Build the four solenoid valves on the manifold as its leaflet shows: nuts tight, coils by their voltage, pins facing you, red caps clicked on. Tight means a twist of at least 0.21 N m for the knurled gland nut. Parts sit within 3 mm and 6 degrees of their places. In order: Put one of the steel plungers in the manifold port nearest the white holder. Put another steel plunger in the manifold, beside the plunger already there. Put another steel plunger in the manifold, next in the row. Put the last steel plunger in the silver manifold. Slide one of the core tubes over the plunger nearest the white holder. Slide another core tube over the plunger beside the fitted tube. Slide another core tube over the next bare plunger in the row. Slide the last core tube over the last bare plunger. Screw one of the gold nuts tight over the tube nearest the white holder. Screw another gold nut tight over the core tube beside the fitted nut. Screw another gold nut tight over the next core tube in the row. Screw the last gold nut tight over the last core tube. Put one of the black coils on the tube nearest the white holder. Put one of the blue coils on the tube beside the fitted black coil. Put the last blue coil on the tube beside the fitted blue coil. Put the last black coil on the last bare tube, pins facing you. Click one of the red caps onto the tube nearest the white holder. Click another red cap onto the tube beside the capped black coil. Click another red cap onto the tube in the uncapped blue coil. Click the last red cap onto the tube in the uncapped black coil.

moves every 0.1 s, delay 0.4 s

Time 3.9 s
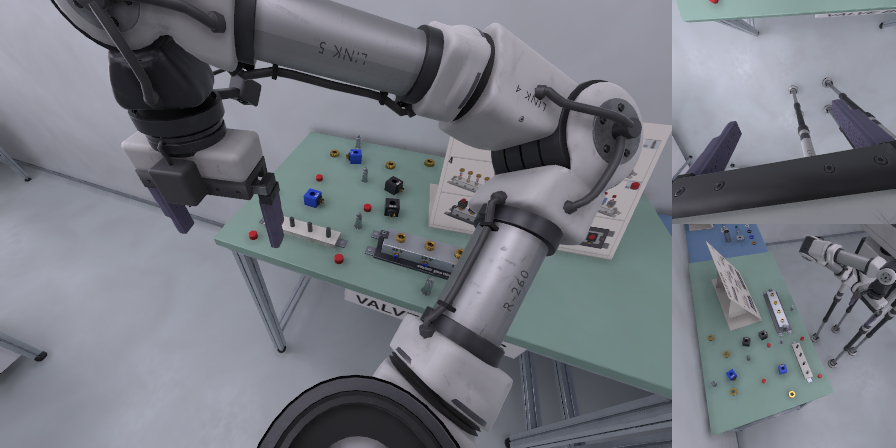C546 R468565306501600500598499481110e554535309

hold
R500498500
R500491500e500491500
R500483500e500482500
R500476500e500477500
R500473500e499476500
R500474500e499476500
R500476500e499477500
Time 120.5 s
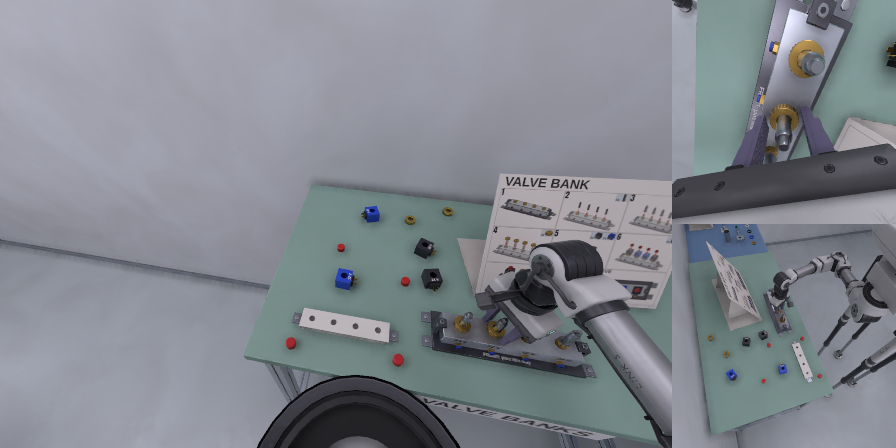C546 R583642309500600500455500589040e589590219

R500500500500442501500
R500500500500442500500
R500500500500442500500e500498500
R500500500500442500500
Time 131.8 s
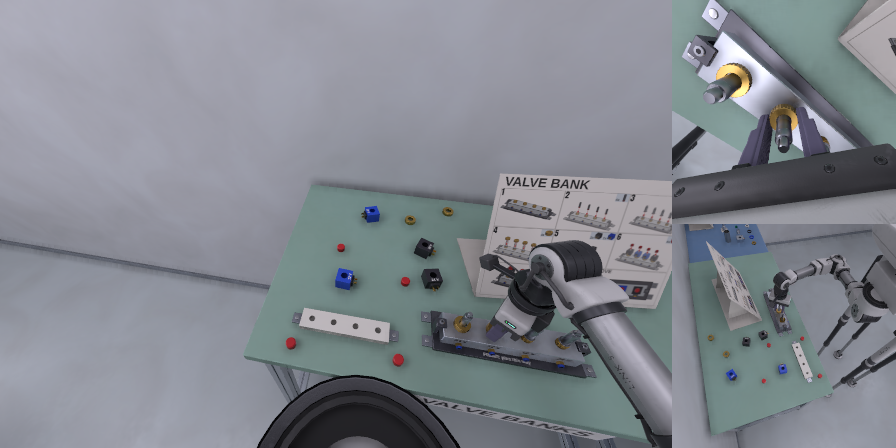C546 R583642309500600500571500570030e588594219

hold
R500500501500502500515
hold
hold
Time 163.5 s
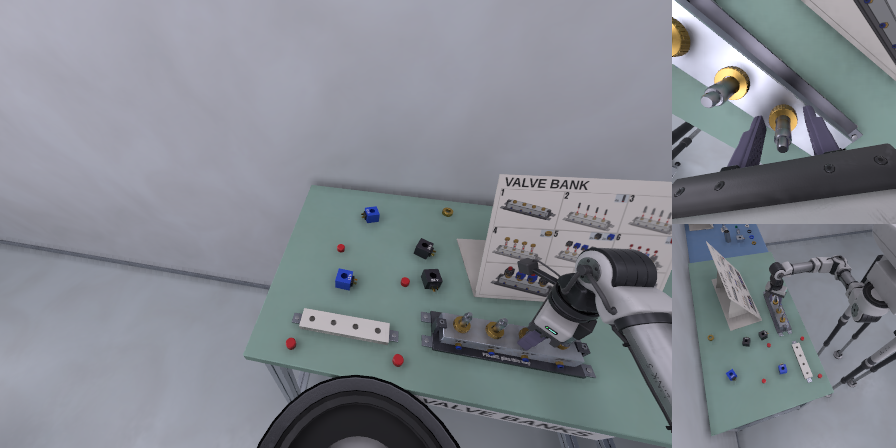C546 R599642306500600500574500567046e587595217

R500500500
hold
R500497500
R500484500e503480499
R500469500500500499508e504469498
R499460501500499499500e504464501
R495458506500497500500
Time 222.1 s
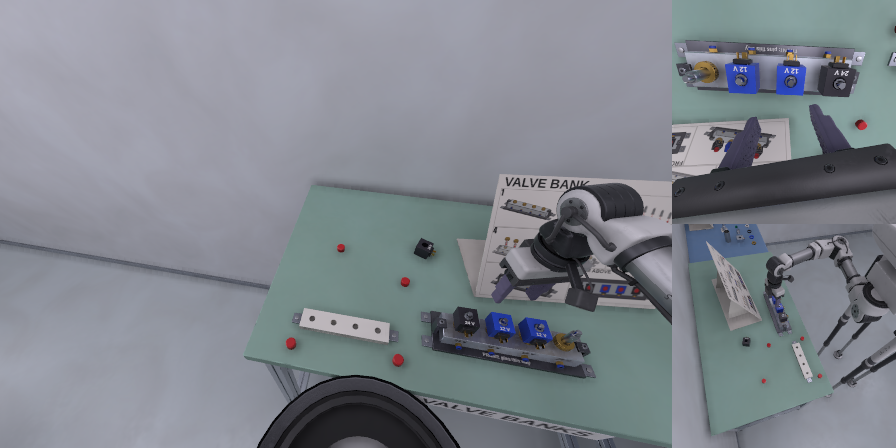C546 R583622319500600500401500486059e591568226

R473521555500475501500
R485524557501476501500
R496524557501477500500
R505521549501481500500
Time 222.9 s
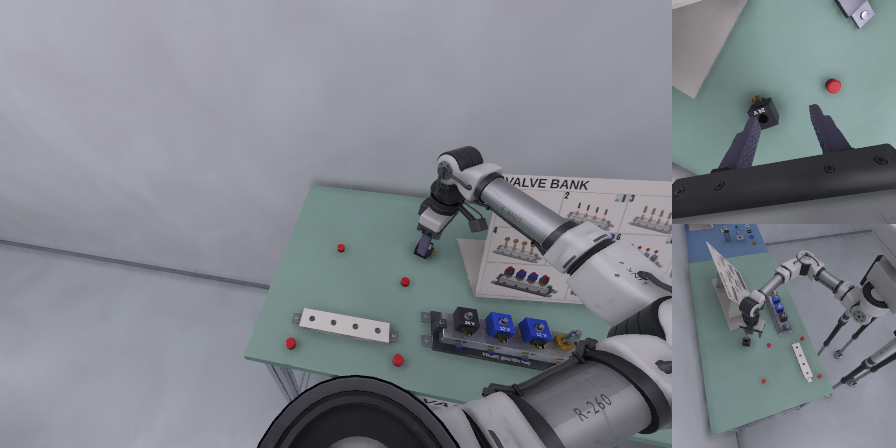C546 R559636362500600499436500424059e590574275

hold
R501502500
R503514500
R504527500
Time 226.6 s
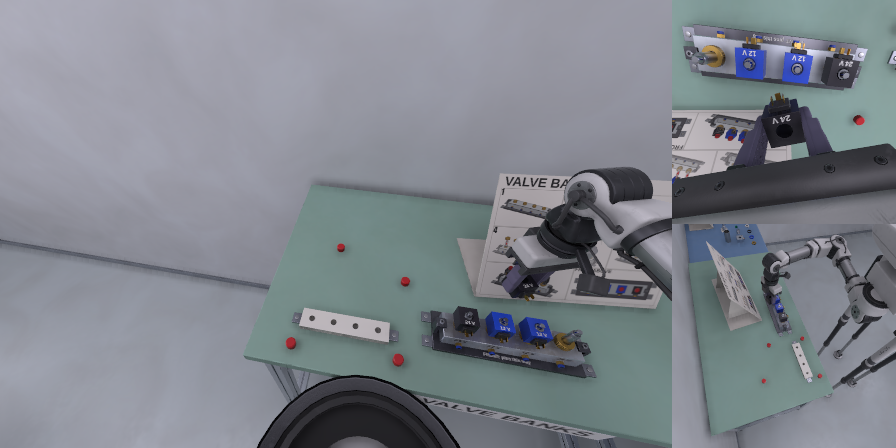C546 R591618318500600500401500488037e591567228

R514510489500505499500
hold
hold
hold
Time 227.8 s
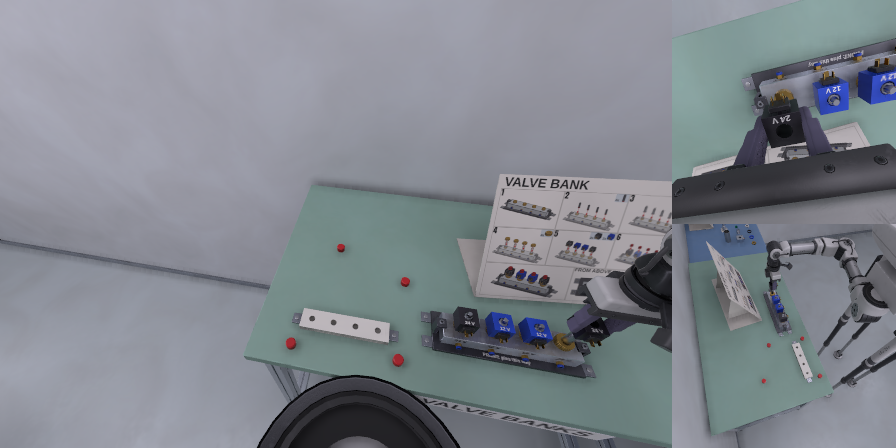C546 R615626303500600500402500518037e588572216

hold
hold
R500507500
R500514500
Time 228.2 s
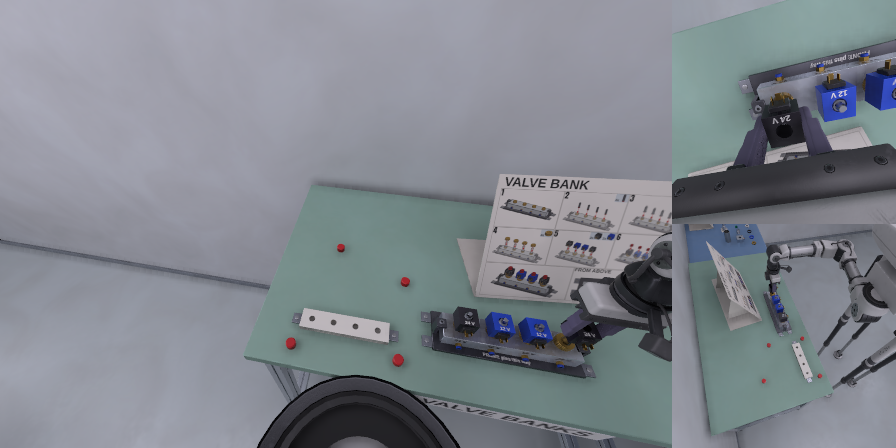C546 R615631303500600500402500518037e588574216

R500517500
R500515500500500500513
R499509500
hold
R500500500
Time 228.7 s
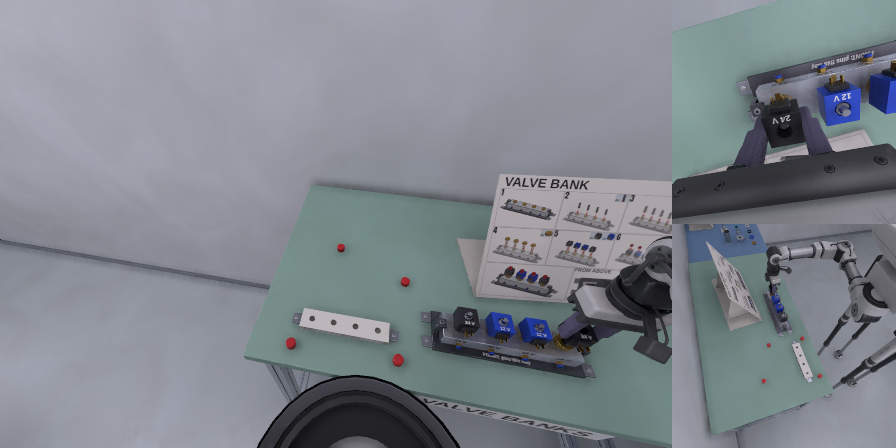C546 R615634303500600500402500518037e588575216

hold
hold
hold
hold
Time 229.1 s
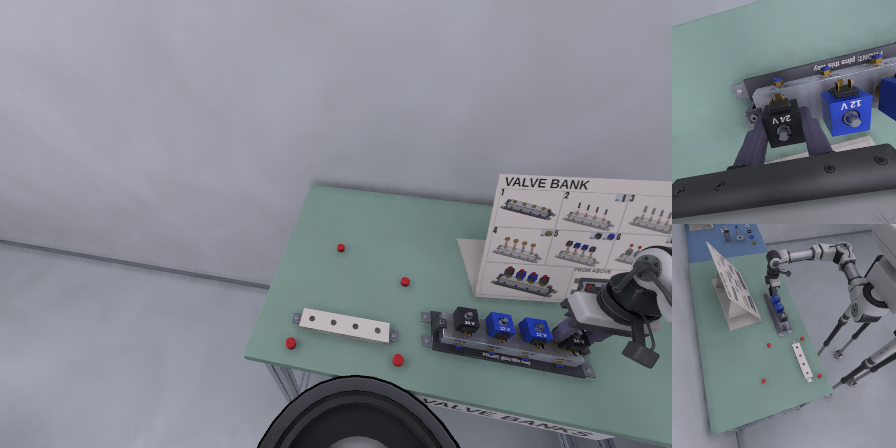C546 R615638303500600500402500518041e589577216

R500485500
R499470501500498500494
R491463505500492500500
R480465512500484500500
R466474521500472500500
R453485529500462500500
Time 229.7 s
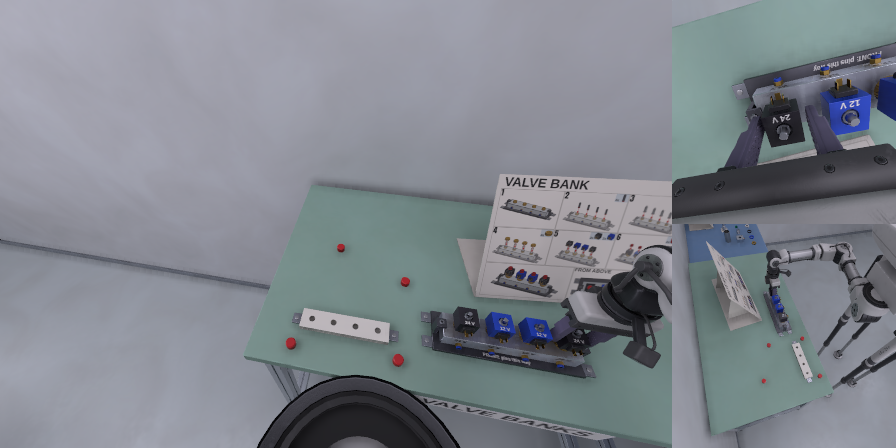C546 R615636303500600500402500518050e588576216

R446493532500458500500e508503526
R445498532500459500500e508504529
R446503531500461501500
R445506531500463501500
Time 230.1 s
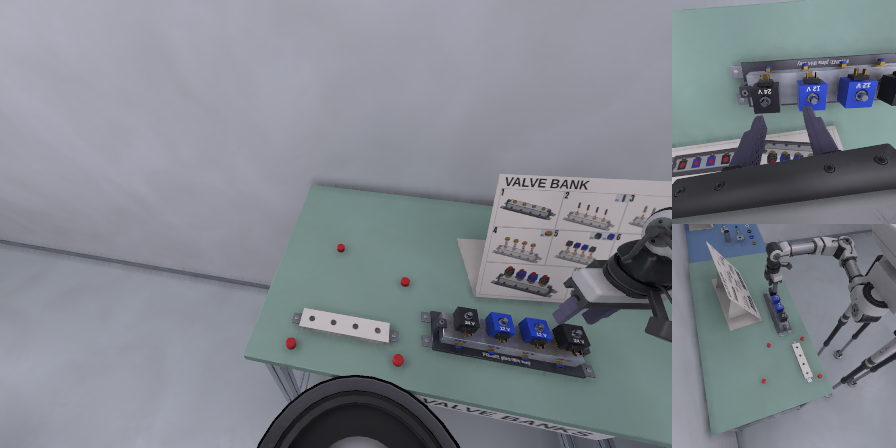C546 R607622308500600500400500494044e589569219

R445508532500464500500
R446510532500465500500
R447511533500465501500
R447513533500464501500
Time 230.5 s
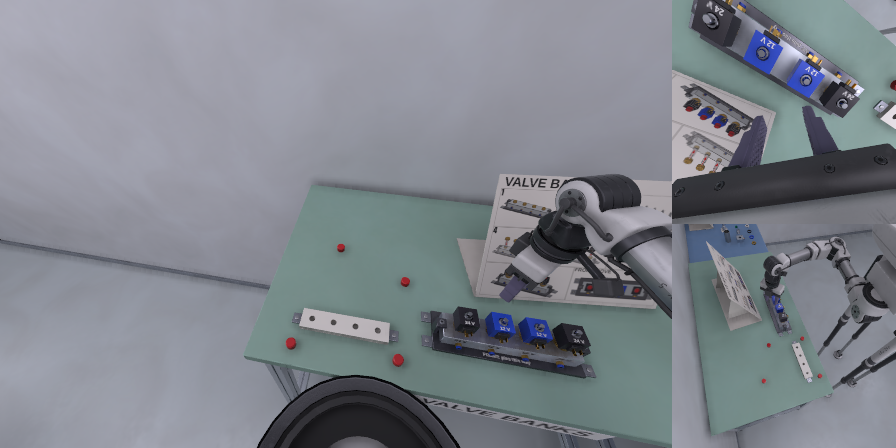C546 R584621321500600500421500438044e592570231

R448514534501464501500
R449514534501464500500
R449514534500464500500
R448514534500464500500e483511556
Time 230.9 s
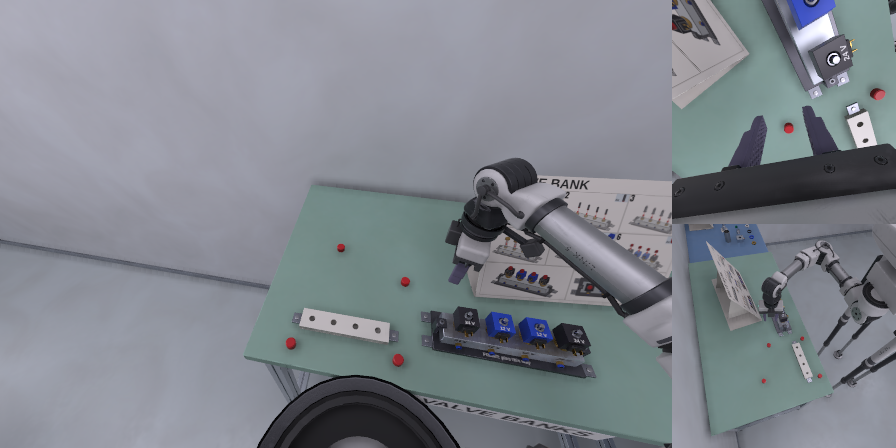C546 R561624334500600499463500407044e594571251

R448514534500464501500e479512554
R448514534500464501500
R449514534501464500500
R450513532501465500500
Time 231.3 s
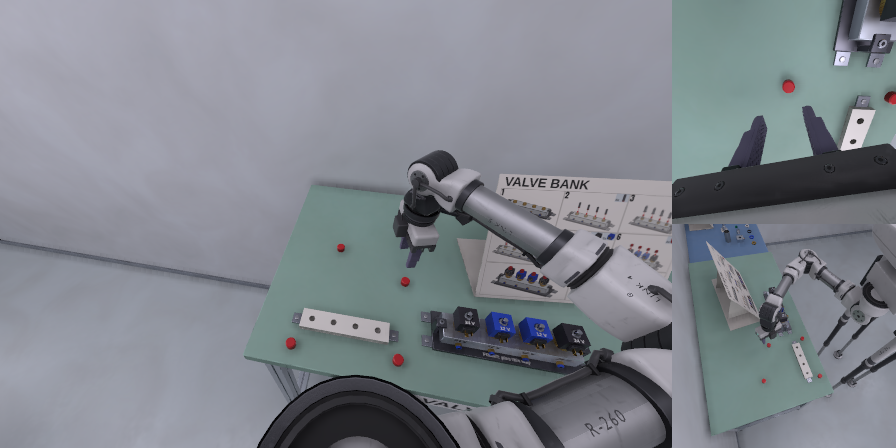C546 R539630349501600499516499401044e590574275

R458512527500471501500
R469509521500478501500
R484505511501488500500
R495501503501496500500
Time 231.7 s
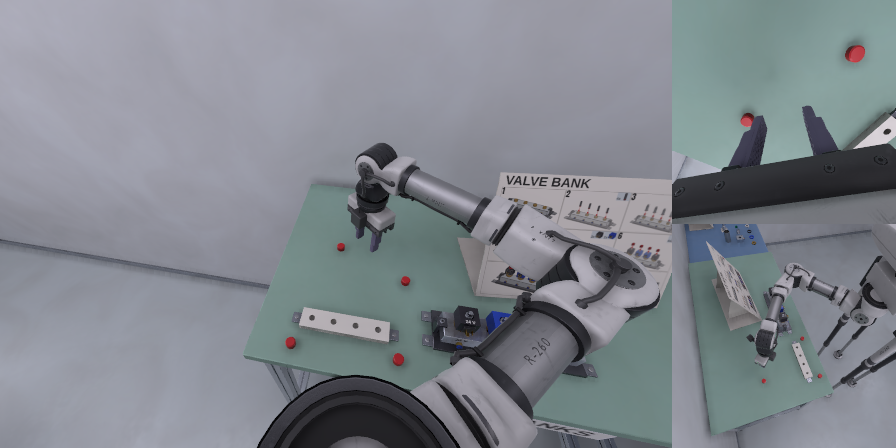C546 R517636363500600499564499424044e579577298

R500500500
hold
R500503500
R502514501
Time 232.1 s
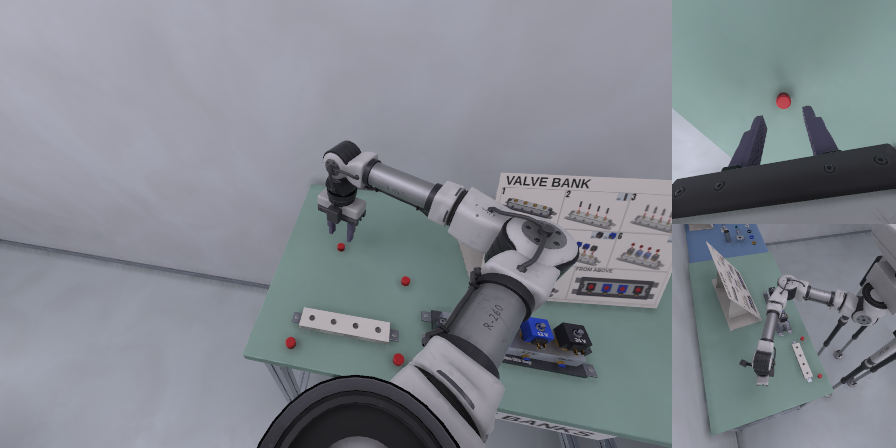C546 R503640372500600499586499449044e569579310

R503527501
R502532501
R501529500
R500518500
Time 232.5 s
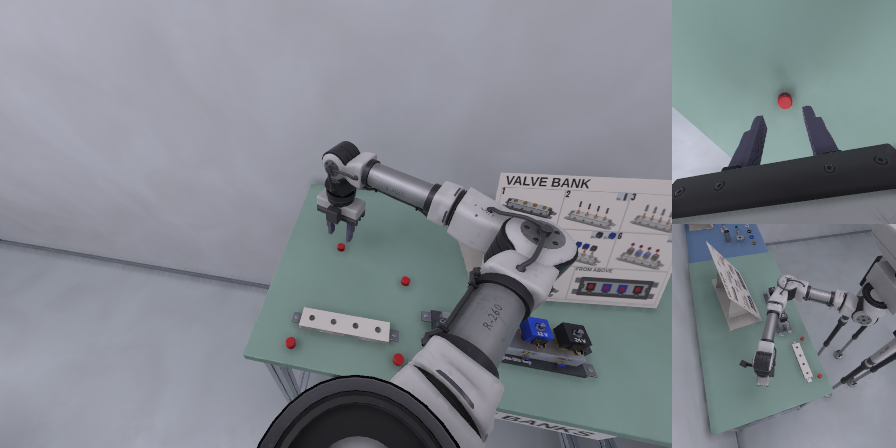C546 R503640372500600500586500449044e569579310

hold
R500500500
R500499500500500500465
hold
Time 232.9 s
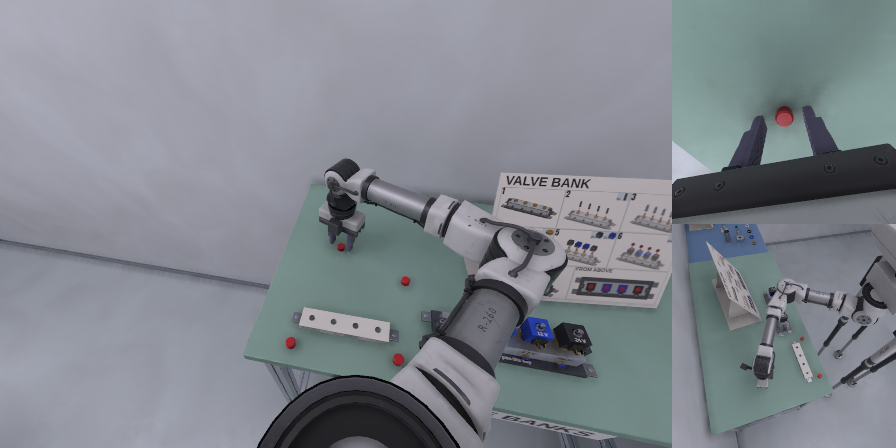C546 R504652372500600500586500449044e569585310

R500500500
hold
hold
hold
hold
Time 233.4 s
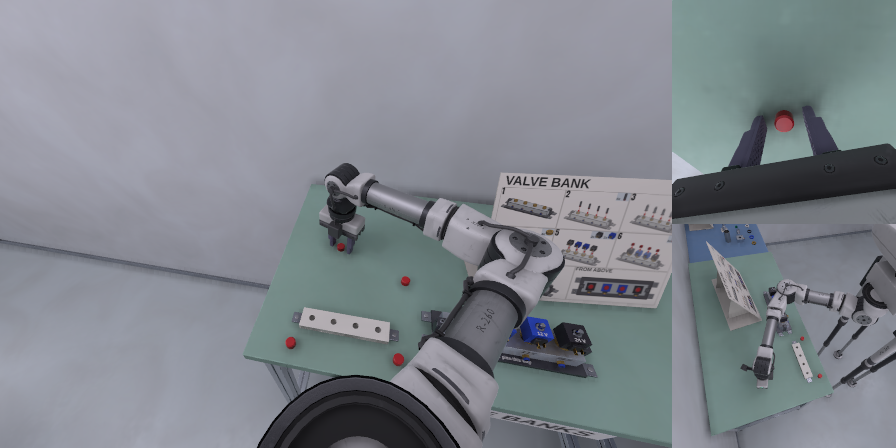C546 R504653372500600500586500449044e569586310

hold
R506484494e506494494
R513469487e514488485
R525464476
R535469467
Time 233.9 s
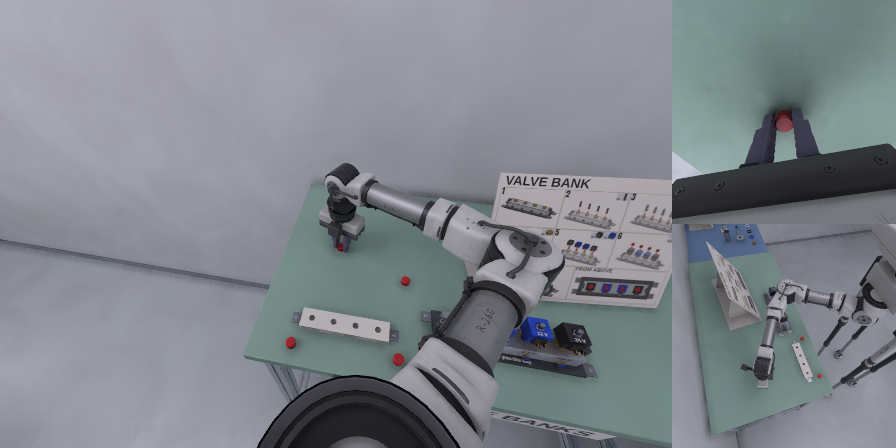C546 R504653372500600500586500449020e569586310

R541474462
R542477459
R543480458
R543481458
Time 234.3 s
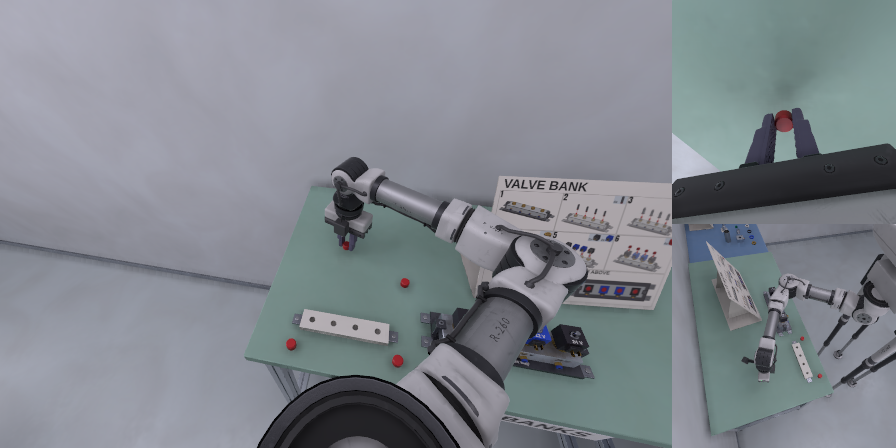C546 R509645367500600500586500449020e574584304

R543482458500500500500
R544483458e515496436
R544485457e510498435
R544487457e505499435
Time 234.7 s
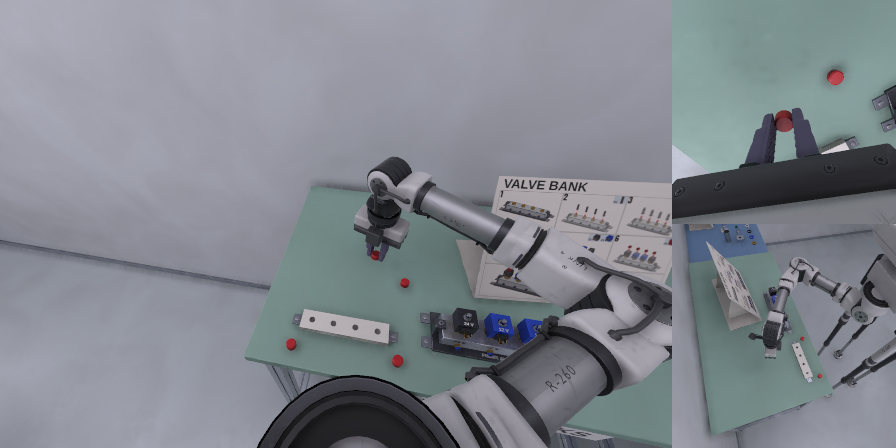C546 R527635350500600500586500449020e587578283

R545491457e500500436
R544496458e496505438
R536501465
R527505474
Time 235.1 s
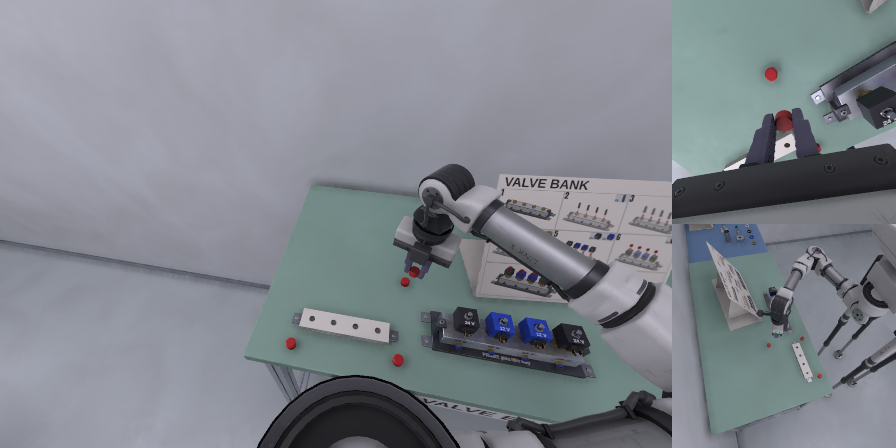C546 R545627332500600501586501449020e594575256

R515505486
hold
hold
hold
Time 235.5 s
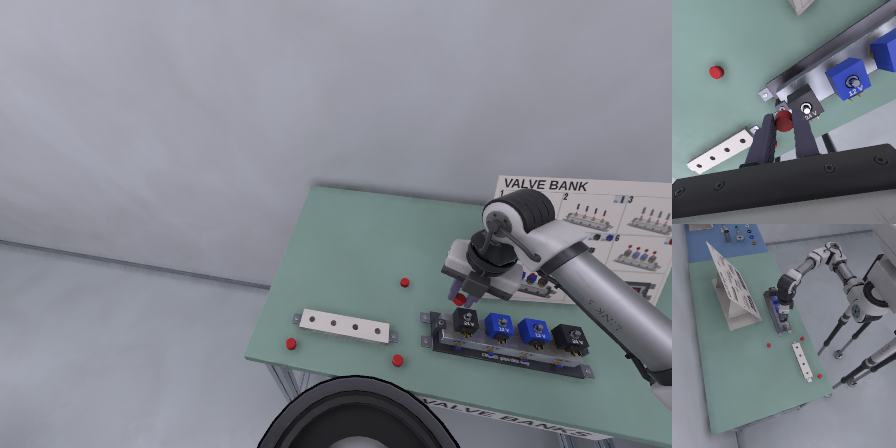C546 R563626315500600500586501449020e592577230

R501502501
R501504501
R501508501
R500512500
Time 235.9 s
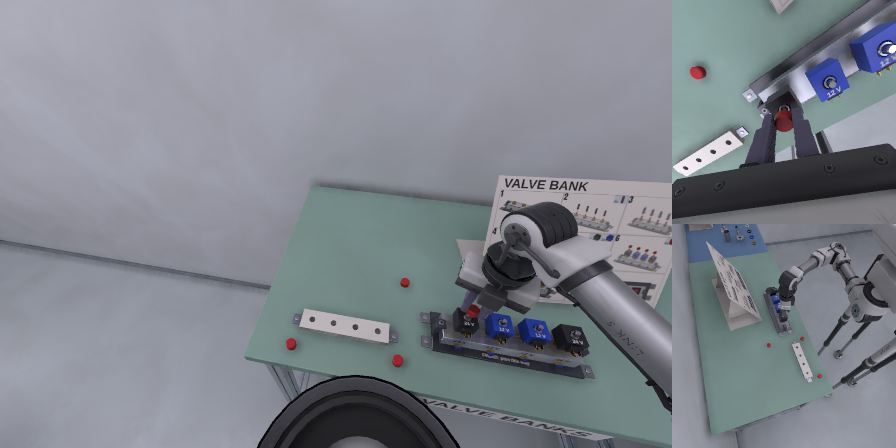C546 R566627312500600500586500449020e591578225

R500513500
R500511500
R500510500
R501510500
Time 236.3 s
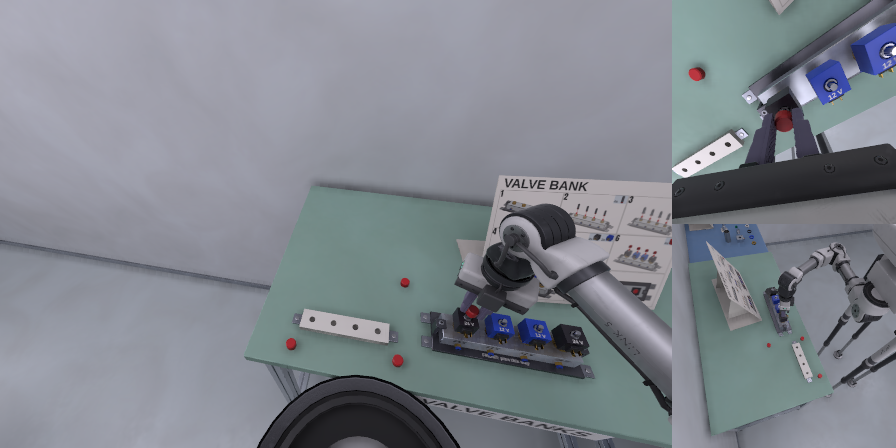C546 R567629312500600500586500449020e591579225

hold
hold
hold
hold
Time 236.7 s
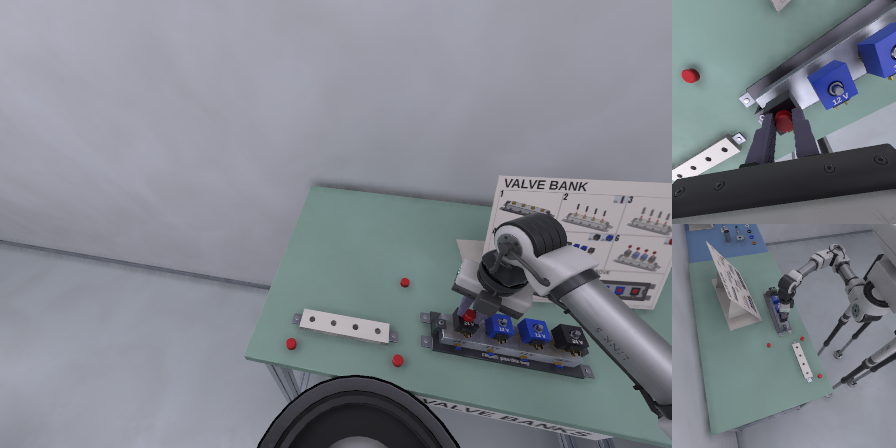C546 R567632312500600500586500449020e591581225

R500503500
R500498500
R500497500
hold
hold
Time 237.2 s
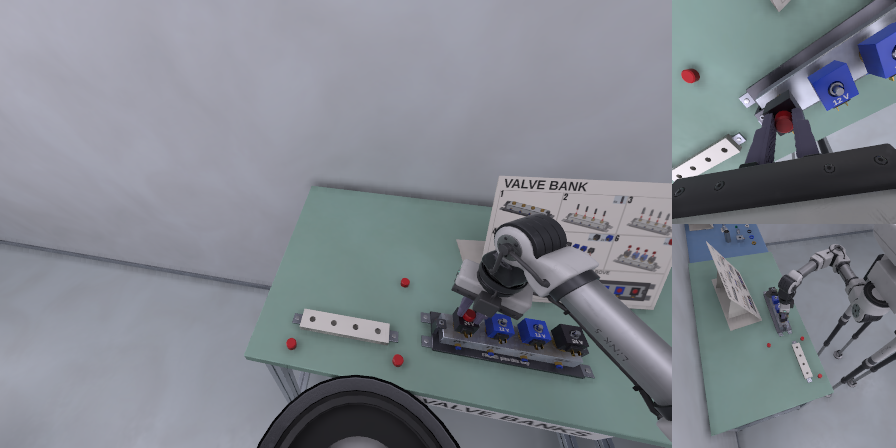C546 R567633312500600500586500449020e592581225

R500497500500500500515
hold
hold
R500497500
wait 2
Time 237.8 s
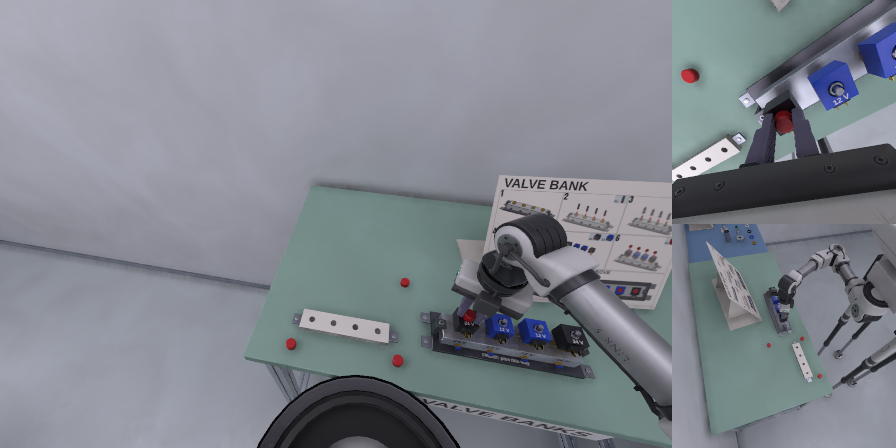C546 R567632312500600500586500449020e591581225

hold
hold
R499487503500500500508
R495476509
R485483524
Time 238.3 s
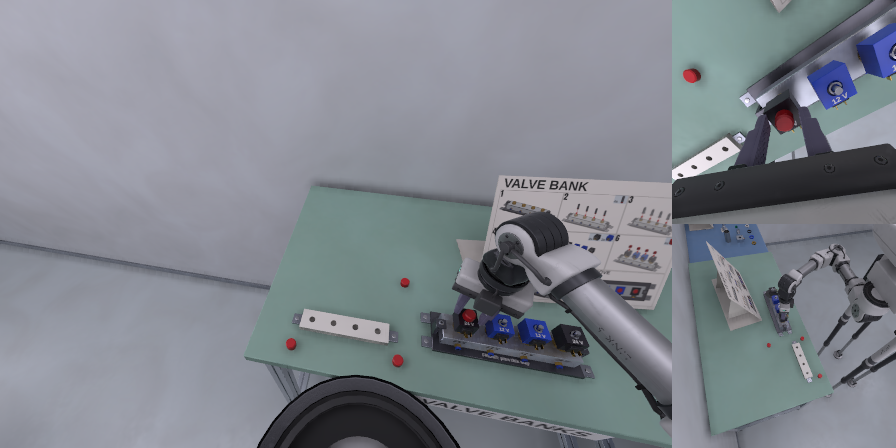C546 R567632312500600500586500449035e591580225

R476499538
R472514544
R471522543
R471527540
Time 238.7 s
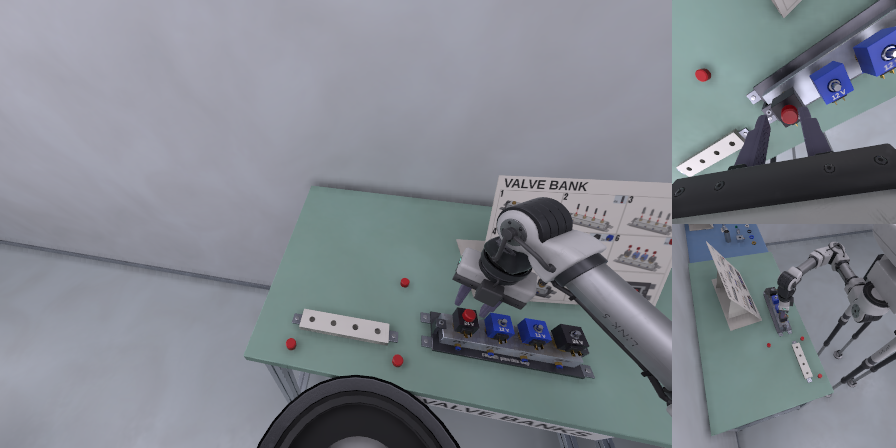C546 R565626315500600500586500449035e592577227

R473528538
R478525531
R483519522
R491510512
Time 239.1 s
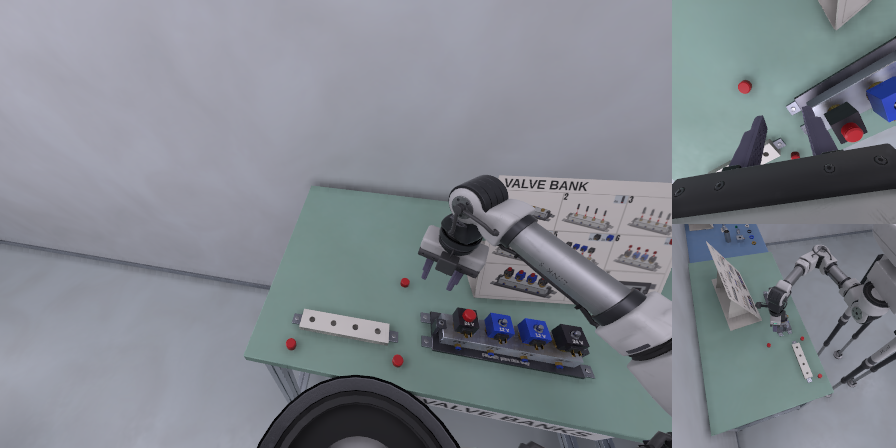C546 R553632333500600500586500449043e594577249

hold
R500500500500500500500
hold
R500502500
